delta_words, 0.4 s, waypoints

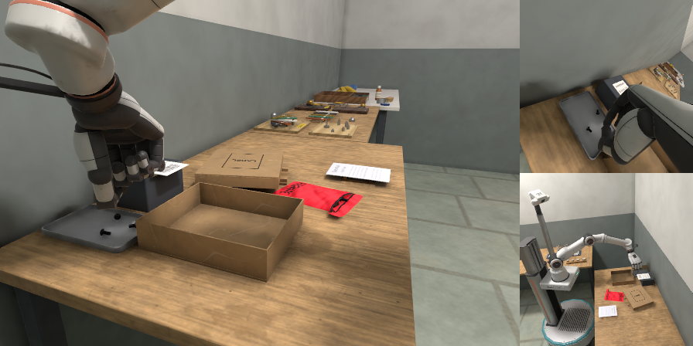R -231 226 492, 0 100 -3, -9 3 100, 0, tips 24 57 154, 27 76 157, 9 61 105, -14 57 93, -30 56 85. Base. Camera 283, 0 33 95, 100 -1 0

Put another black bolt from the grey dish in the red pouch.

R left 2 down 5 near 1 tipaway 0t500501499i500499499m500500497r500500498l500500498 B500500500
